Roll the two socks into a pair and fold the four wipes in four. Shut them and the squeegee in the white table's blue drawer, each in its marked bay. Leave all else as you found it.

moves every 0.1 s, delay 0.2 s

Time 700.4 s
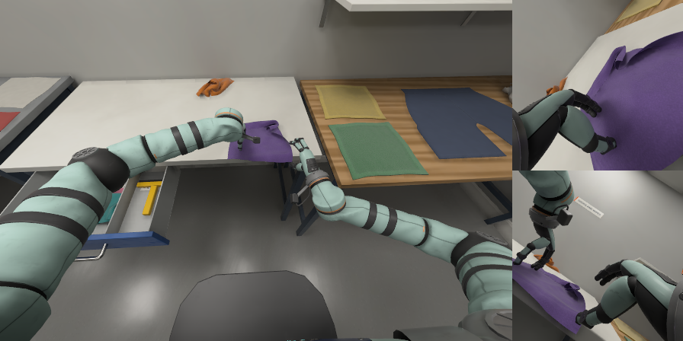C555 R532609341469558576497420560061t513503604i518576606m503577605e612593261 L487619364501600505493505400048t512491604i518430606m504430605e423569296 E497545

Lt501502501
Lt502503501
hold
L499503499
R499499501 Lt502503500
hold
R499499501
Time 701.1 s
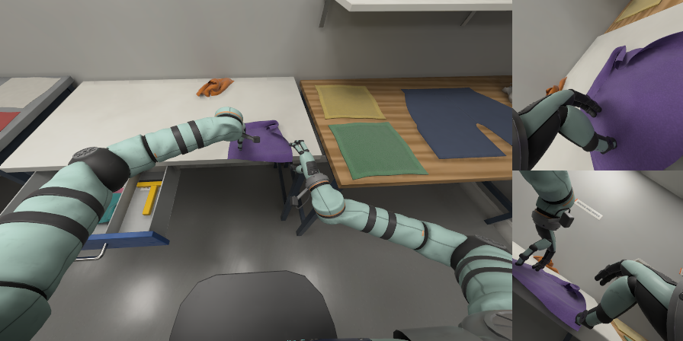C555 R532610340469557576498419559062t513502604i518576606m503577605e611594259 L487619365501600505493505400049t512491605i518430606m504430605e424569296 E497545

Lt502503500
hold
Lt503504500
L499503497
L498503495501499500500
L497503494501497500500
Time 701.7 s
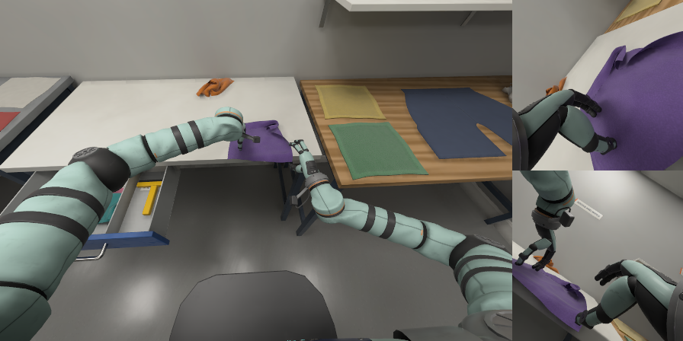C555 R531610340469557576498419559062t513502604i518576606m503577605e611594260 L487619365500600505493505400049t512491604i518430606m504430605e424569296 E497545

L497503492501496500500
L497503490501495500500
L497503489501495500500
L497503489501495500500t500504501
L497503490501495500500
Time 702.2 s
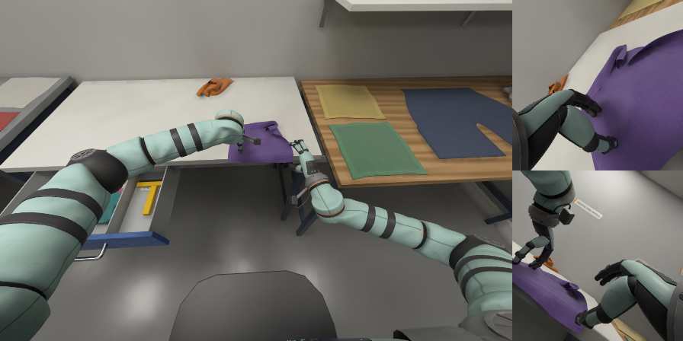C555 R531610340469557576498419559062t513502604i518576606m503577605e611594260 L486619361500600505498505400049t514491604i518430606m504430605e422570296 E497545

L497503491500496500500t499505501
L498503492500497500500
L498503495t498505500
Lt498504499
hold
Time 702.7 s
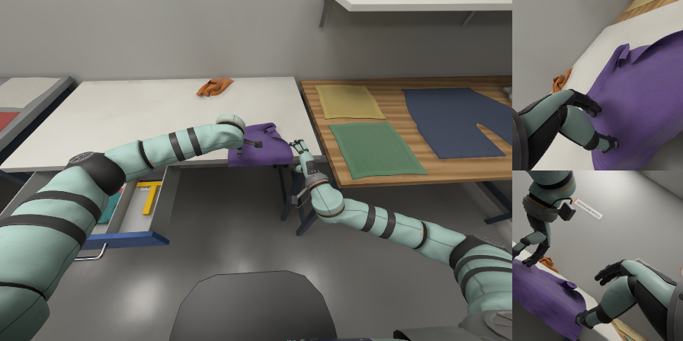C555 R531610340469557576498419559062t513502604i518576606m503577605e611594260 L485619357500600504506504400050t514492605i518430606m504430605e421571295 E497545

L499503498
hold
Lt498502500
Lt498501500
hold
